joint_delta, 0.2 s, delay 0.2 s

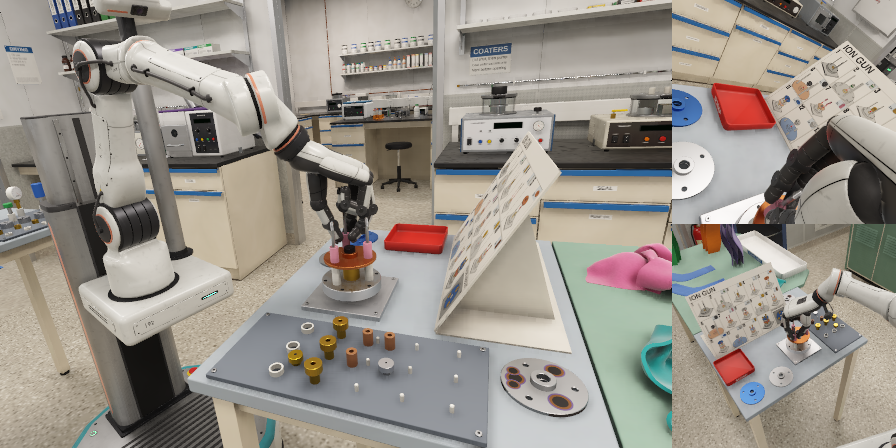R joints -7 7 101 23 64 -91, 590 199 113, 1 6 -100, 48 88 5, 4, tips 21 53 177, 34 77 179, 9 79 178, -14 61 80, -31 60 72. Torso joints 378. Base. Camera 1050 -327 373, -64 70 -33, 75 65 -7

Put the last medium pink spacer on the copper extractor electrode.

R502498506508495493496t502509497i498493497m500496498r500500500l501499500 B500500500
